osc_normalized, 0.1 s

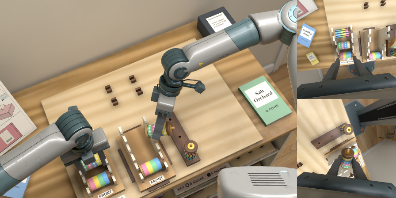R 473 10 162, -20 35 -92, -76 53 37, 40. L 448 237 179, 0 0 -100, 0 -100 0, 54. Base. Camera -10 209 1279, 47 -17 -87, -42 -90 -5

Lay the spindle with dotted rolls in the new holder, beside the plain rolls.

[-0.004, 0.068, -0.020, 0.068, -0.147, 0.155, 0.45, 0.000, 0.002, -0.001, 0.000, 0.000, 0.000, 0.16, 0.000, 0.000, 0.000]
